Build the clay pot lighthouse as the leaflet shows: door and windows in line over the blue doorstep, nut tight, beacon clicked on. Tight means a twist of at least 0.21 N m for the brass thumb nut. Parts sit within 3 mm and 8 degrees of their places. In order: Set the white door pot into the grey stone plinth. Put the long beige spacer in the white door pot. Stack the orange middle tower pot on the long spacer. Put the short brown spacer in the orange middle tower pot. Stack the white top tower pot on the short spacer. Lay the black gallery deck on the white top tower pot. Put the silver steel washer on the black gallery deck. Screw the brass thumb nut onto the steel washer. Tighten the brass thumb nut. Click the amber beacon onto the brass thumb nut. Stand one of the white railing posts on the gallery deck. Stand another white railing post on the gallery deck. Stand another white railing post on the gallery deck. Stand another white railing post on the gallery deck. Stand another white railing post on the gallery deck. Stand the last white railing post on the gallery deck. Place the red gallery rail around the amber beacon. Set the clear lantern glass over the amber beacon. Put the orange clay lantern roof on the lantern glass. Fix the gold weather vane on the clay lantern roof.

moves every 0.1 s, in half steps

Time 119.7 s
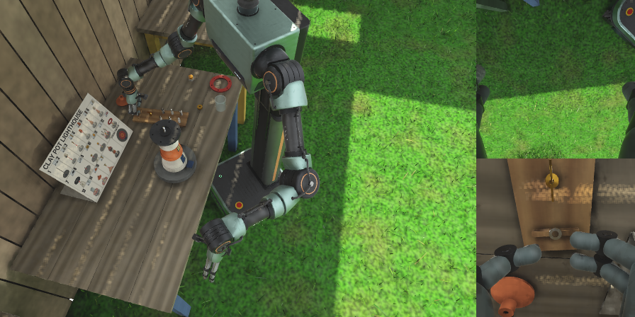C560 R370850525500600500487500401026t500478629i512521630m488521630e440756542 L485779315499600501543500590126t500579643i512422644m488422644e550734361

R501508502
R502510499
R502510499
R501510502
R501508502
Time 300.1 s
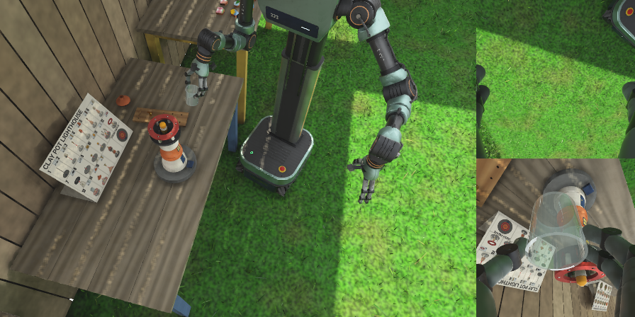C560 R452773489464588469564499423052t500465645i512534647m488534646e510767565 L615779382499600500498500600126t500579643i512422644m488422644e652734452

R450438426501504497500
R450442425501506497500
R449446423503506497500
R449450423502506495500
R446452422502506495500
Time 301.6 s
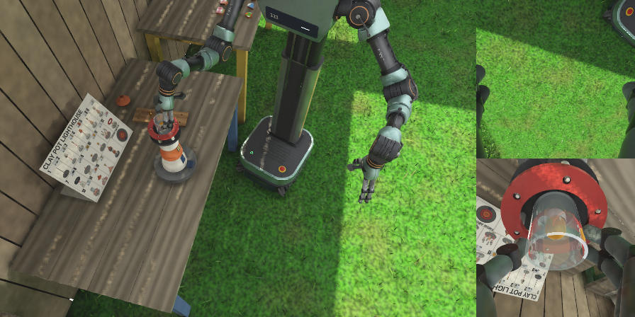C560 R425772449472594482551499414052t500465645i512534647m488534646e482745522 L615779383499600500498500600126t500579643i512422644m488422644e652734452

R499502503
R499498503
hold
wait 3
R499496504
hold
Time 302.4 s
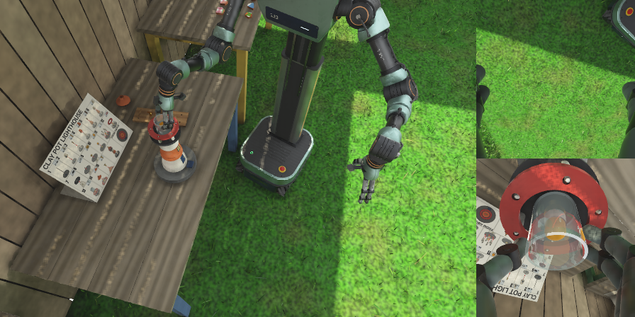C560 R425773449472594482551499414052t500465645i512534647m488534646e482745522 L615779382499600500498500600126t500579643i512422644m488422644e652734452

hold
R501498504
hold
R499500504
R499504504
R499508504
R499510503
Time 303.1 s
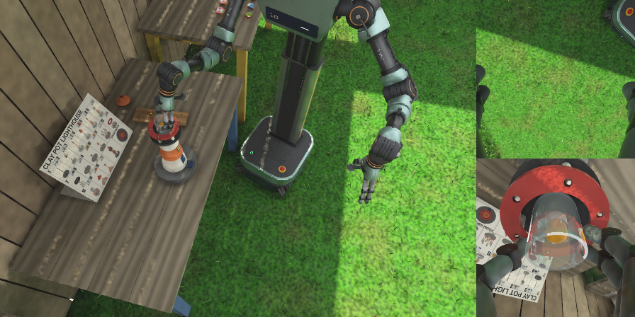C560 R425774449472594482551499414052t500465645i512534647m488534646e482746523 L615779382499600500498500600126t500579643i512422644m488422644e652734452

R499510503
R499510504
R501506504
hold
hold
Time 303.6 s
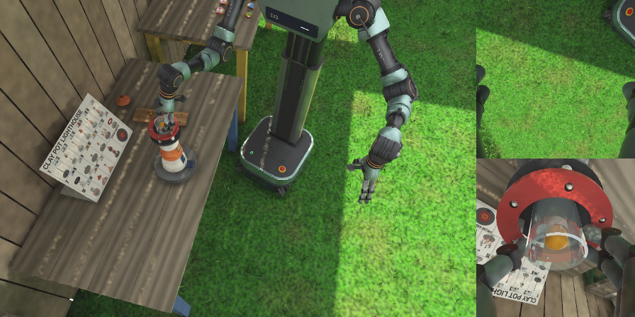C560 R425776449472594482551499414052t500465645i512534647m488534646e482746523 L615779382499600500498500600126t500579643i512422644m488422644e652734452

hold
Rt500510499i500492499m500492499
Rt500505499i500496499m500496499
Rt500499500i500501500m500501500
Rt500498500i500502500m500502500
Rt500497500i500503500m500503500
Rt500496500i500504500m500504500
Rt500494500i500506500m500506500
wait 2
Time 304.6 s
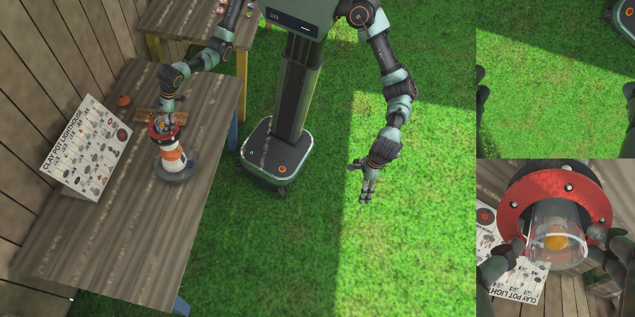C560 R425776449472594482551499414064t500458646i512540647m488540647e483746523 L615779382499600500498500600126t500579643i512422644m488422644e652734452

hold
Rm500501500
R499484503
R499464503t500502500i500498500m500498500
R498442505t500510500i500490500m500490500
R497426510t500512500i500488500m500488500
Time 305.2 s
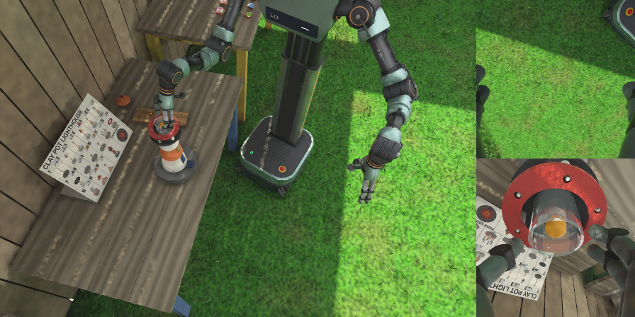C560 R425771449472594482551499414067t500457646i512541647m488541647e481745522 L615779382499600500498500600126t500579643i512422644m488422644e652734452

R493436539499502503500t500512500i500488500m500488500
R485458578t500501500i500499500m500499500
R478486604499502503500t500505499i500496499m500496499
R473510609497502503500t500505500i500495500m500495500
R473526609499504503500t500505500i500495500m500495500
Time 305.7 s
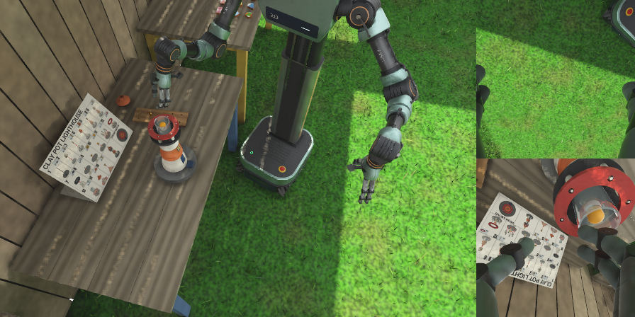C560 R421761468469593481550499413042t500470645i512529646m488529646e475750536 L615779383499600500498500600126t500579643i512422644m488422644e652734452

R472534606t500504500i500496500m500496500
R473540601500502500500t500504499i500497499
R473544597500504500500t500501500i500499500m500499500
R472550595t500503500i500498500m500498500
R470554594501504497500t500499501i500500501m500499501
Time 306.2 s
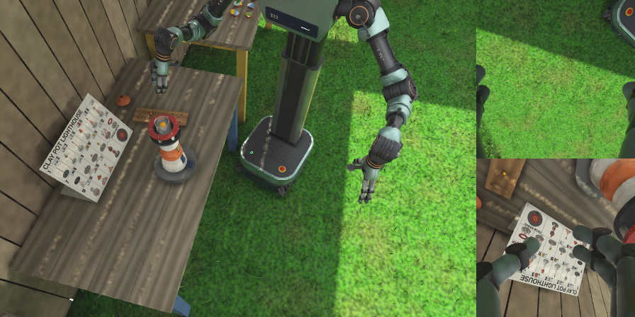C560 R414772495467593482547500412033t500475645i512525646m488525646e464751572 L615779383499600500498500600126t500579643i512422644m488422644e652734452

R469558592501506497500
R466560589501508497500
R468562582502506495500t500499500
R468566582502506495500
R470566581502508495500
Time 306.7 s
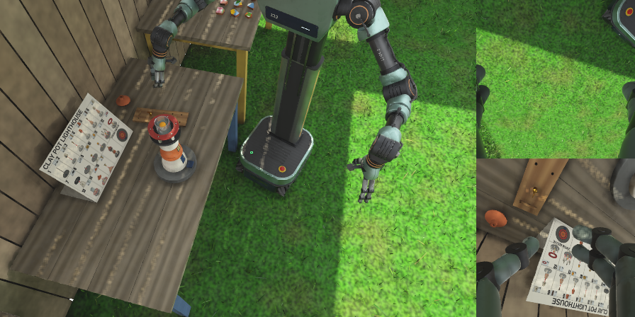C560 R406790519469594486542500409034t500474646i512525647m488525647e457736599 L615779383499600500498500600126t500579643i512422644m488422644e652734452

R470568583502508495500
R473566584502508495500
R475566585502508495500
R480562588501508496500
R484558591501508497500
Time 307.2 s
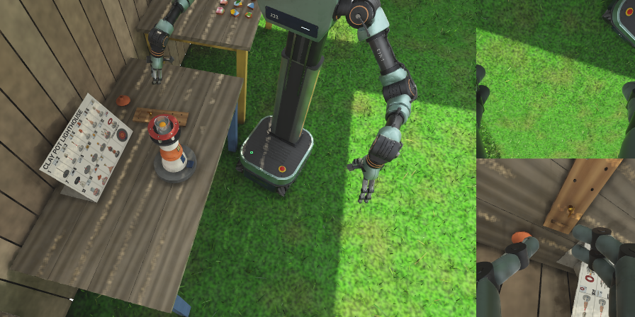C560 R399808542473596490535500406034t500474646i512525647m488525647e457726610 L615779383499600500498500600126t500579643i512422644m488422644e652734452

R485554595502506499500
R490552595501506497500
R493550598499506498500
R493550600500506500500
R495546598
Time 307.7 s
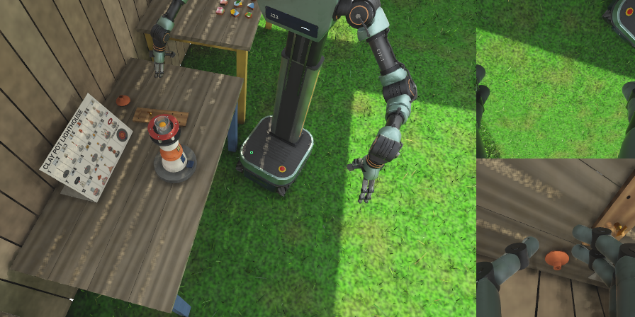C560 R396823568474596492529500404034t500474646i512525647m488525647e458720617 L615779383499600500498500600126t500579643i512422644m488422644e652734452

R498542594500504500500
R499538585500504500500
R499530568500504500500
R501522551
R501512533
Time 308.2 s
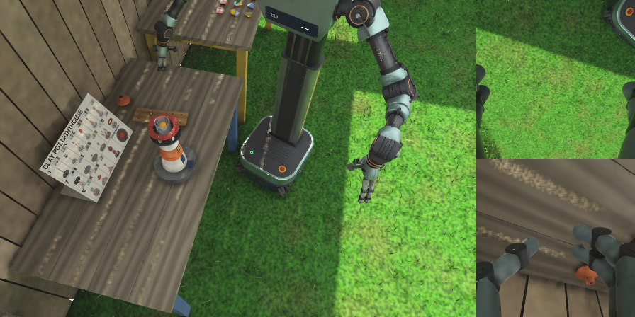C560 R396833588474596492526499403034t500474646i512525647m488525647e462721620 L615779383499600500498500600126t500579643i512422644m488422644e652734452

R500506517
hold
hold
R503498501
hold
B501500500
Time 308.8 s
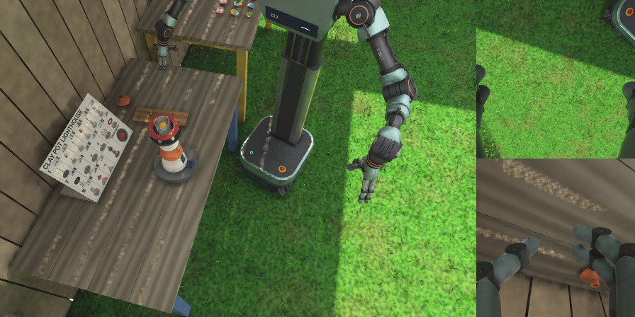C560 R396834591474596493526500403034t500474646i512525647m488525647e462722620 L615779383499600500498500600126t500579643i512422644m488422644e652734452

B507499499
B517498497
B529496494
R496502495502500499500 B539495493
B548493491
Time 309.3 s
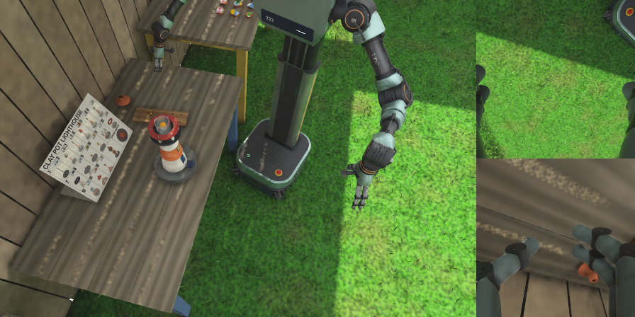C560 R391833587473596493525499403034t500474646i512525647m488525647e456722613 L608779377498600500499500600126t500579643i512422644m488422644e643734442

R494502494 B553492490
B559492489
B563492488
B563491488
B562491488
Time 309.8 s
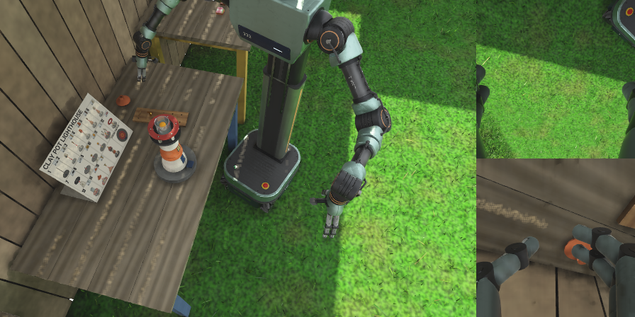C560 R369834568473596495520500402034t500474646i512525647m488525647e437722593 L576779348499600500504500600126t500579643i512422644m488422644e617734415

B560491489
B555492490
B549493491
B540495492
B531496494
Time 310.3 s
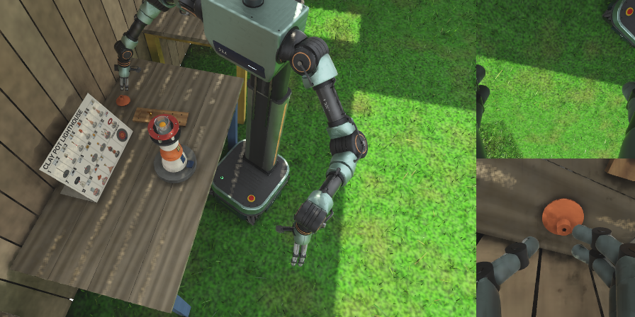C560 R350834554473596496517500401034t500474646i512525647m488525647e420722577 L549779326499600500507500600126t500579643i512422644m488422644e593734392

B521497496
B510499498
hold
hold
hold
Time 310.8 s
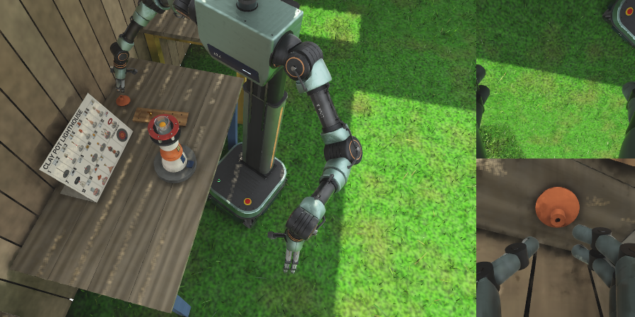C560 R347834552473596496516500401034t500474646i512525647m488525647e416722574 L545779323499600500508500600126t500579643i512422644m488422644e589734388

hold
hold
R499500498
hold
hold
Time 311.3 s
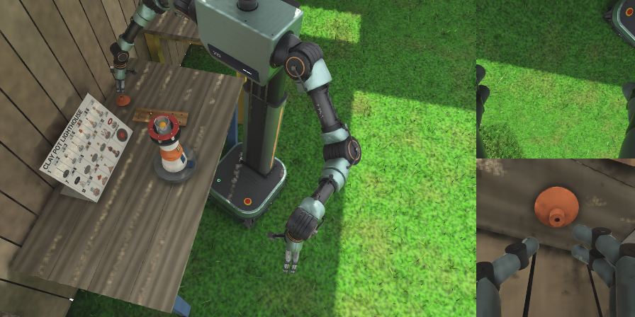C560 R347834551473596496516500401034t500474646i512525647m488525647e417722574 L544779322499600500508500600126t500579643i512422644m488422644e588734388

hold
R498514501
R493532498
R489550498
R486562497501498502500
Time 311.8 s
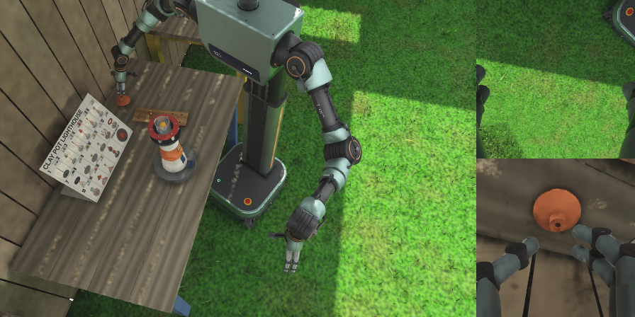C560 R345840551473596496516500401034t500474646i512525647m488525647e419731569 L544779322499600500508500600126t500579643i512422644m488422644e588734388

R488562496
R490550497
R491534499
R496520499
R498508501
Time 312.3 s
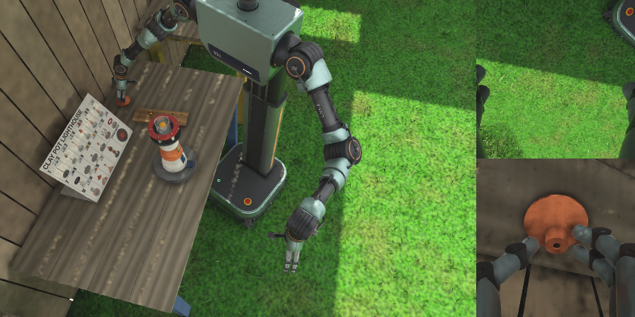C560 R343852550473596495517500401034t500474646i512525647m488525647e418743554 L544779322499600500508500600126t500579643i512422644m488422644e588734388

R501502502
hold
Rt500505500i500495500m500494500
Rt500506500i500494500
Rm500493500
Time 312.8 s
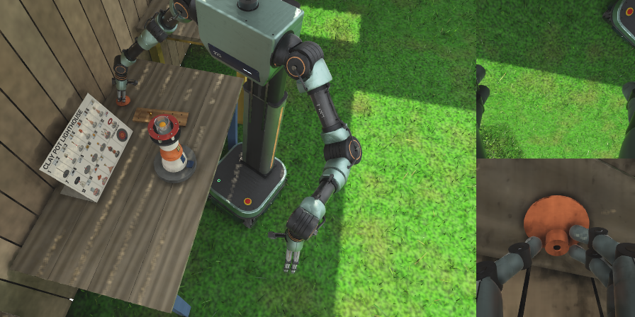C560 R343853550473596496517500401025t500478646i512521647m488520647e418744553 L544779322499600500508500600126t500579643i512422644m488422644e588734388

Rt500506500i500494500m500493500
Rt500506500i500494500m500493500
Rt500506500i500494500m500493499
Rt500501499i500494499m500493499
Rt500500499i500493499m500498499
